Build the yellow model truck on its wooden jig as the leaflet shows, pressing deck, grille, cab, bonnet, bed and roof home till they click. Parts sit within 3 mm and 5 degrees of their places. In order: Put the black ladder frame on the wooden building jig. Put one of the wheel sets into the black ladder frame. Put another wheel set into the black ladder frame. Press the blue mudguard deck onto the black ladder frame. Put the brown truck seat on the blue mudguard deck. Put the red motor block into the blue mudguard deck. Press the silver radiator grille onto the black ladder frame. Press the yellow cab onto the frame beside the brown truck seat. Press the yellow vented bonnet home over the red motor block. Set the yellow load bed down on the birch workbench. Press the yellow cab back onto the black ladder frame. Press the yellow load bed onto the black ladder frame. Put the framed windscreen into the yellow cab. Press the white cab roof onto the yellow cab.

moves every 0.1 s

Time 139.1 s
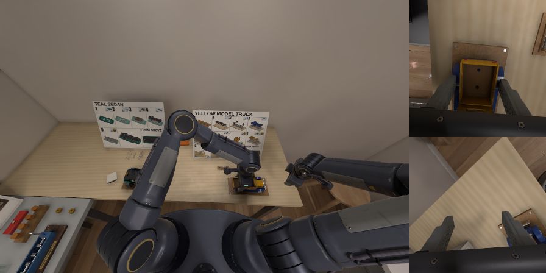C551 R601666321519595524443531424072e597546261 L543685321499600500503500600064e477585329

hold
hold
R510494499500500499500 L499489499
R523489499499500498500 L498477501500500499460
R540493497499501497500 L492472510501500495460e475487503
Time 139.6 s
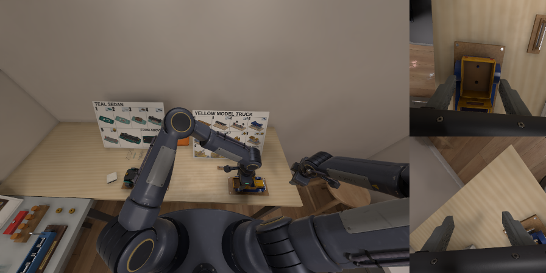C551 R608663321521595524443532424072e595545260 L542679321500600500503500600064e475582328

R552501497498501497500 L484475521502500491460
R548506497498500497500 L476489533502500486461
R533506498499500497500 L471505539501501484500
R516503499 L468513542499501484500
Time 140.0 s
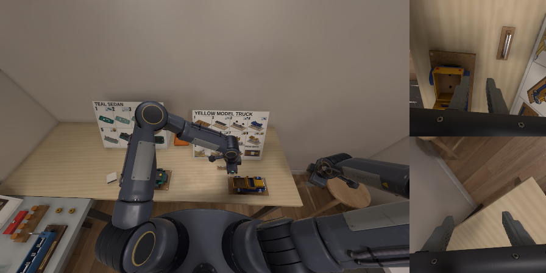C551 R626666321525595521444532423072e601549259 L532676336521598502503497600024e454579332

R504500499 L471513538498501485500
L479514526498500489500
L487514515498500493500
L495509506
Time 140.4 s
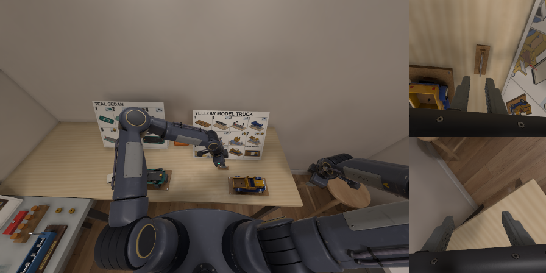C551 R627666320525594521444532424072e602550259 L524682347535594498504501600022e437588335

hold
hold
hold
L499510500e502509503
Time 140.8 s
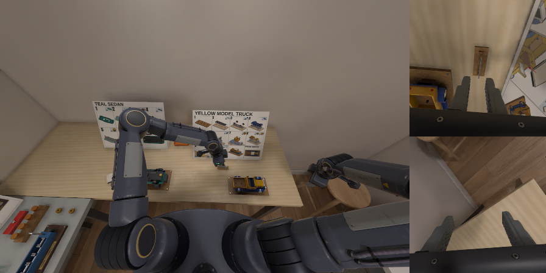C551 R627666320525594521444532424072e601550259 L524683347535594498504500600022e436589336

L500521501e504516505
L500523501e506516505
L500518500e504510503
L499510499e503506502
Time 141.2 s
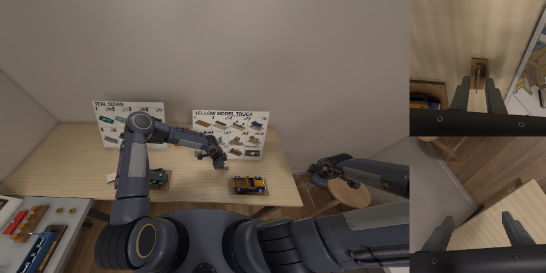C551 R627665320525594521444532424072e601550259 L524692347535594498504501600022e438595338

Le501503501
hold
hold
L499499499501500500478
hold
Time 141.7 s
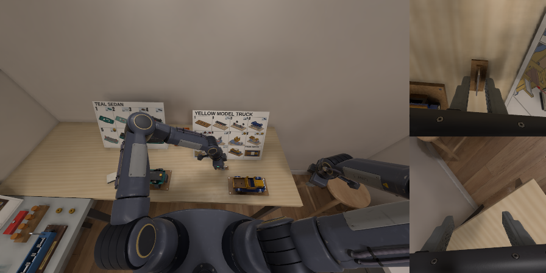C551 R627666320525594521444532424072e602550259 L524693348535594499504500600022e438596338

hold
hold
hold
hold
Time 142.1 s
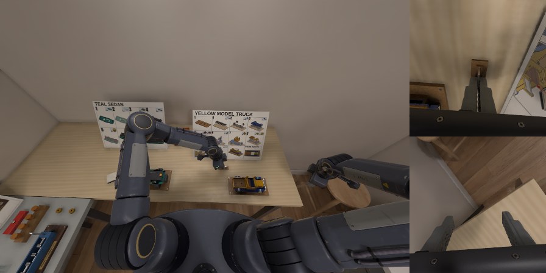C551 R627666320525594521444532424072e602550259 L524693347535594499504500600001e439596338

hold
hold
L500489499
L501477499500499500500
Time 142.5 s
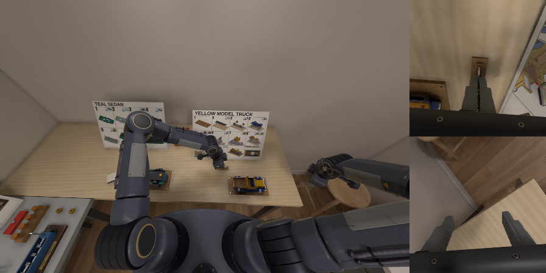C551 R627666320525594521444532424072e602550259 L525690347535594499503500600001e438595337

L506469495499492501500
L512467489498484502500
L519473485499478503500e528468489
L523482483499473503500e537471488
